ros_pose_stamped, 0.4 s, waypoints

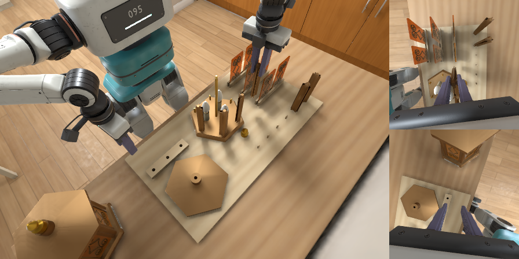R 372 -260 214, 0 0 -100, -98 -18 0, 44. L 460 234 234, 1 0 -100, 99 13 1, 20. Base. Camera 763 -265 781, -43 29 -85, 66 75 -8
right_pose: {position: {x: 0.3725, y: -0.2602, z: 0.2137}, orientation: {x: 0.769, y: -0.639, z: 0.000, w: 0.001}}
right_gripper: {position: 0.0437}
left_pose: {position: {x: 0.4600, y: 0.2344, z: 0.2337}, orientation: {x: 0.659, y: 0.753, z: 0.005, w: 0.002}}
left_gripper: {position: 0.0197}
base: {forward: 0.0000, left: 0.0000, turn_left: 0.000}

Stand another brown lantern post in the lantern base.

right_pose: {position: {x: 0.3723, y: -0.2602, z: 0.2134}, orientation: {x: 0.769, y: -0.639, z: 0.001, w: 0.001}}
left_pose: {position: {x: 0.3723, y: 0.1840, z: 0.2328}, orientation: {x: 0.821, y: 0.571, z: 0.002, w: 0.000}}
left_gripper: {position: 0.0097}
base: {forward: -0.0001, left: 0.0000, turn_left: 0.000}
